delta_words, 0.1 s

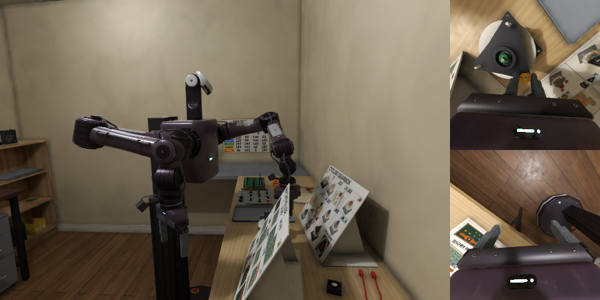R -167 400 756, 0 100 0, -65 0 76, 110. L 249 448 1079, 0 100 0, 84 0 54, 24. Base. Camera 545, 0 15 99, 100 3 0

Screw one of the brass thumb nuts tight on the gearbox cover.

R right 0 L away 1 cw 27 close 24 B500500500
